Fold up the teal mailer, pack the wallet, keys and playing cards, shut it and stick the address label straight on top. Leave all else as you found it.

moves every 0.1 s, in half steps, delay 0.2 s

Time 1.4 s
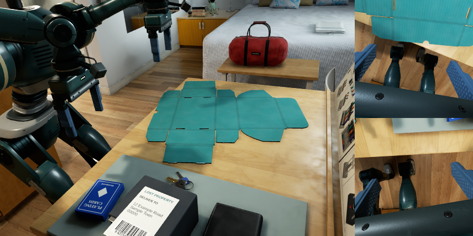C531 R438583388499600500473500404110e376506353 L484566462500600500473500404110e467524534

hold
B502503499
B508509495
B515517490
B521524486
B525528484
B525529484
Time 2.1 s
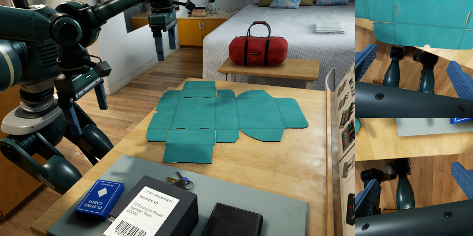C531 R442583390499600500471500404110e378506356 L489566463500600500471500404110e472524535

B523527485
B518521488
B512513492
B505505497
hold
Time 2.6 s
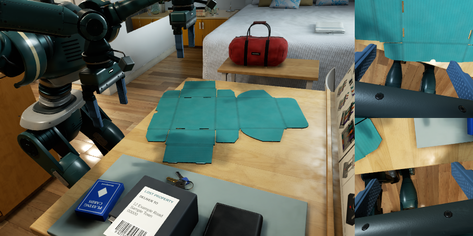C531 R453583396499600500466500406110e387506365 L504567467500600500466500406110e491524539

B500500500
B501502499
B502503498
B503503498
B503504498
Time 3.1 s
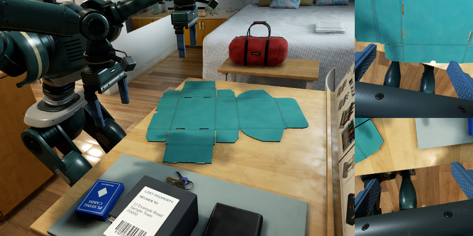C531 R453583396499600500465500406110e388506366 L505566466500600500466500406110e493524539

B504505497
B505505497
B505506497
B505506497
B505507496
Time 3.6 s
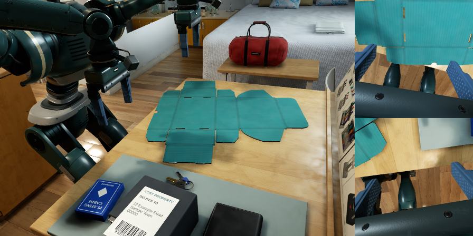C531 R455583397499600500464500407110e390506368 L508566467500600500465500406110e496524539

B506507496
B507507496
B507507496
B506508495
B506508495
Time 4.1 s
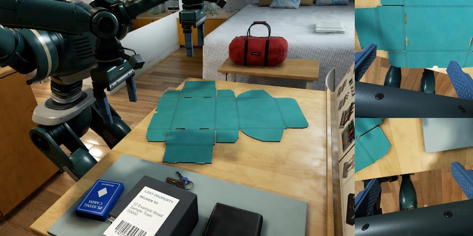C531 R458583399499600500463500407110e392506370 L512566467500600500463500407110e501524540

B507508495
B508508496
B507509496
B507508495
B507508495
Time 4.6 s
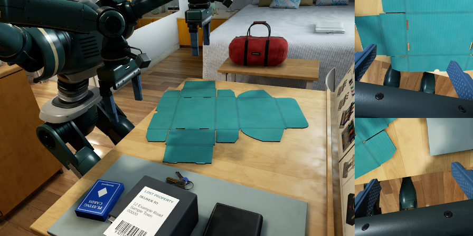C531 R462583400499600500461500408110e395506373 L517566468500600500462500408110e507524541

B507508496
B506508496
B506507496
B506506496
B505506496
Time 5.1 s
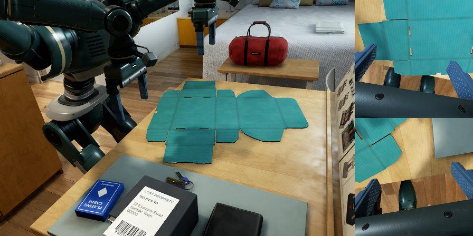C531 R465583402499600500460500408110e398506375 L521566469500600500460500408110e513524542

B505506497
B505506497
B504505497
B503504497
B503503498
